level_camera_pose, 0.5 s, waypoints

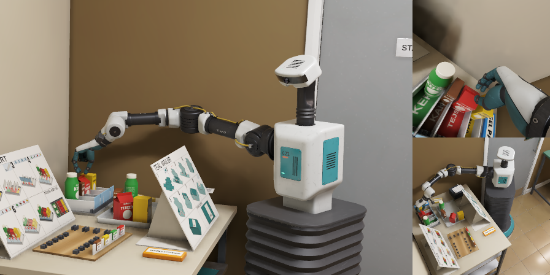R -471 474 2200, -13 99 6, -97 -14 19, 14, tips 15 32 125, 24 61 126, 7 61 125, -10 40 66, -22 39 59. Base. Camera 1470, 1 14 99, 100 -5 0
R382618800487599506403486519014t500500500i500500500m500500500r500500500l500500500 B500500500

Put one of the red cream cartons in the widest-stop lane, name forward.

R383618800487599506403486519015i500501500
